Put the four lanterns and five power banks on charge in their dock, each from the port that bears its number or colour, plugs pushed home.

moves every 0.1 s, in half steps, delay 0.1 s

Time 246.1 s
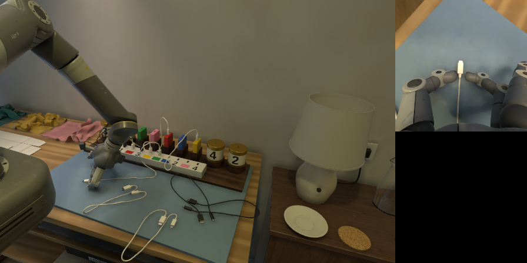C527 R402654443447585495479492597013t500480658i530622659m500517660r470625657e394513414

Rt500503500m500495500
Rt500503500m500495500
Rt500501500m500498500
R500502500t500502498i500502498m500495497r500498502
Rt500506496i500498502m500490494r500493506
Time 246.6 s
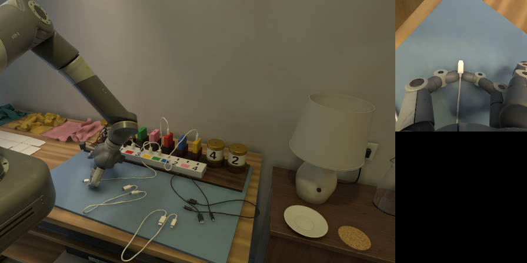C527 R402654443447585495479492597006t500483659i530622660m500512661r470625657e394513414

Rt500508495i500494505m500486491
Ri500492506r500492506
Rt500510495i500492506m500485492r500492506
Ri500494504
Ri500498501r500492506
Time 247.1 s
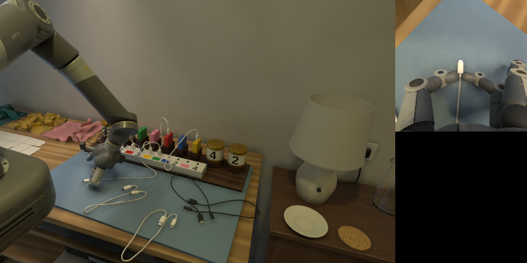C527 R402654443447585496479491597005t500483658i530611668m500512660r470621660e394513414

hold
R500496498
R500486498
R498474498i500504497m500485491r500492506
R498464500t500508495m500487492r500492505e491476492
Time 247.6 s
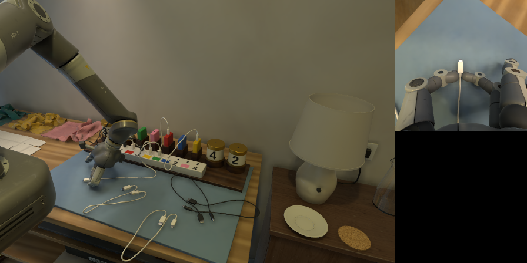C527 R402652443447585496479492597005t500483659i530603673m500512661r470615664e394512414

R500460500t500505497i500504497m500491495r500492505e490472490
R500464498m500493496r500492505
R500472500r500492505
R500482500i500506496r500492505
R500490500r500492504
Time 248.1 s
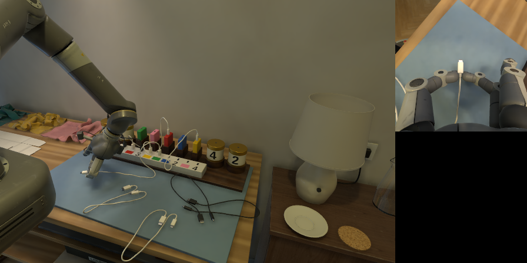C527 R402643443447585495479492597005t500483659i530601674m500512661r470604672e392504411

R500496500
hold
Ri500506496r500498501
hold
R502490500502496500500
R501472504506490499500
